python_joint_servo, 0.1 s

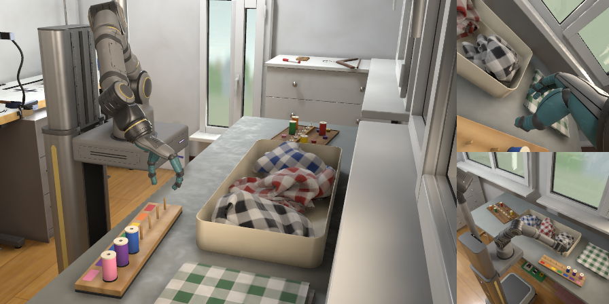R joints 87 31 26 99 37 36 -85, 349 -390 166, 6 -1 -100, 99 -16 6, 47, tips 13 9 105, 20 69 106, 5 69 105. Torso joints 553. Base. Camera 778 -1299 580, -28 90 -32, 95 30 2
arm.servo_j([1.511, 0.537, 0.447, 1.724, 0.640, 0.623, -1.479])
arm.gripper.move(0.047)
arm.move_thumb(0.013, 0.009, 0.105)
arm.move_index(0.020, 0.069, 0.106)
arm.move_middle(0.005, 0.069, 0.105)
torso.move(0.553)
base.move(0.000, 0.000, 0.000)

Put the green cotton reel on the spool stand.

arm.servo_j([1.454, 0.433, 0.523, 1.886, 0.696, 0.528, -1.464])
arm.move_thumb(0.013, 0.010, 0.105)
arm.move_middle(0.005, 0.070, 0.105)
